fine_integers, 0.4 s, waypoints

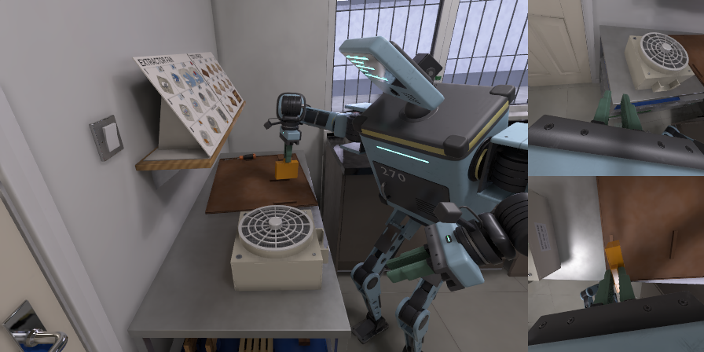R 342 -363 205, 9 -4 -100, -32 -95 1, 11. L 532 251 225, 47 -60 -65, -79 -62 0, 19. Base. Camera 910 456 606, -44 -79 -43, -86 51 -6
34172,-36307,20464,30769,-5003,1404,1094,53232,25060,22492,22976,-11175,10634,1852,0,0,0

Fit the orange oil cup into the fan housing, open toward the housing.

35626,-26559,22129,31378,2125,1612,742,53203,25079,22507,22968,-11174,10639,1852,3,19,-1
